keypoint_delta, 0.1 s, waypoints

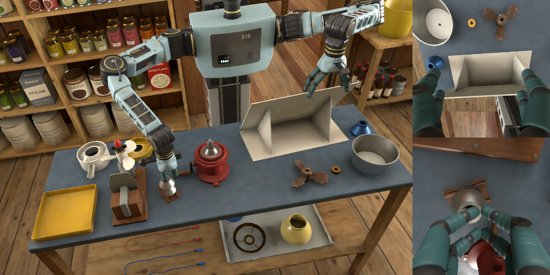R -202 880 749, -4 99 16, -25 -16 95, 0, tips 18 -9 130, 19 7 130, -19 6 130, -19 -6 130. L 364 652 903, 0 100 0, -99 0 -15, 112, tips 19 66 131, 19 -66 131, -19 -66 131, -19 66 131. Base. Camera 1783, -5 68 73, 100 8 0

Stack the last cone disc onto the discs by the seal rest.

R499512501500499504502501495t500506498i500491496m500490495r500509496 L500500501501500499501500499 B500500500
